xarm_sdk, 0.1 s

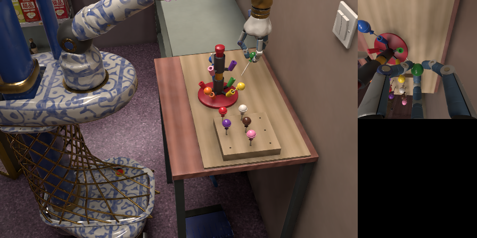R 643 29 160, -5 -7 -100, 91 -42 -2, 21, tips 0 -19 146, 17 9 147, -15 8 146. Base. Camera 390 -1074 916, -1 73 -69, 100 -2 -4
arm.set_servo_cartesian([643.3, 29.4, 160.4, -179.0, 4.6, 65.4])
arm.set_gripper_position(127)
arm.move_thumb(0.0, -19.2, 146.3)
arm.move_index(16.5, 9.5, 146.6)
arm.move_middle(-15.3, 8.3, 146.3)
base.move(0.0, 0.0, 0.0)

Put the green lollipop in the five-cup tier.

arm.set_servo_cartesian([640.6, 46.6, 151.9, -176.4, 6.7, 66.9])
arm.set_gripper_position(36)
arm.move_thumb(0.0, -11.7, 143.3)
arm.move_index(7.0, 3.4, 142.0)
arm.move_middle(-7.3, 3.3, 142.3)
base.move(0.1, 0.0, 0.0)
